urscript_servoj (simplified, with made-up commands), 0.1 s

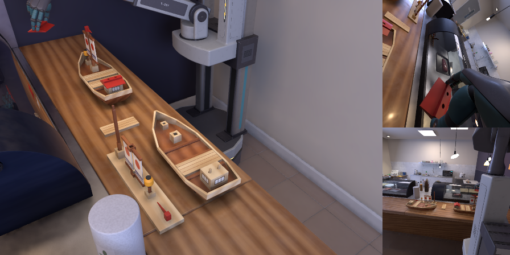R joints 8 112 239 22 -77 -62, 822 -50 290, 25 -22 -94, 65 76 0, 79, tips 16 1 122, 23 96 121, 6 95 123, -8 28 64, -17 31 56. Torso joints 554. Base. Camera 1127 1463 787, -47 -65 -60, -81 59 0
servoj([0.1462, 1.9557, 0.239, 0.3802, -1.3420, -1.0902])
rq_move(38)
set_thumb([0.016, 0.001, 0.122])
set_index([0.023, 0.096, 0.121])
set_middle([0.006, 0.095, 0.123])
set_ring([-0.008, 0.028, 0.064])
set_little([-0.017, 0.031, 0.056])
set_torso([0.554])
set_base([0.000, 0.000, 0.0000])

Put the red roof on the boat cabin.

rq_move(77)
set_thumb([0.016, 0.018, 0.122])
set_index([0.021, 0.086, 0.122])
set_middle([0.006, 0.088, 0.123])
set_ring([-0.008, 0.029, 0.063])
set_little([-0.017, 0.031, 0.057])
set_base([-0.001, 0.015, 0.0000])
